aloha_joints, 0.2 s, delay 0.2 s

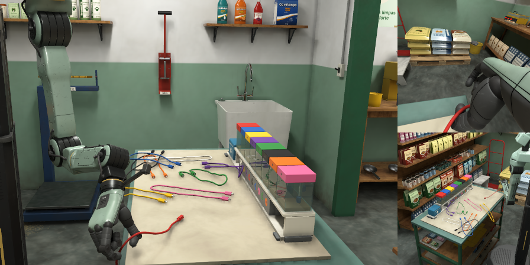R joints 71 4 102 -25 -69 74, 205 -554 58, 31 -32 -90, -71 -70 1, 30, tips 22 22 129, 22 90 130, 8 53 90, -14 48 80. Torso joints 746. Base. Camera 31 -1440 595, 37 90 -24, 93 -37 2
[1.243, 0.068, 1.783, -0.434, -1.203, 1.293, 0.26, 0.022, 0.022, 0.129, 0.022, 0.090, 0.130, 0.008, 0.053, 0.090, -0.014, 0.048, 0.080, 0.746, 0.000, 0.000, 0.000]

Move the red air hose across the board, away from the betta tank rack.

[1.247, 0.068, 1.786, -0.431, -1.204, 1.288, 0.20, 0.022, 0.027, 0.129, 0.022, 0.085, 0.130, 0.008, 0.053, 0.090, -0.014, 0.048, 0.079, 0.746, 0.000, 0.000, 0.000]
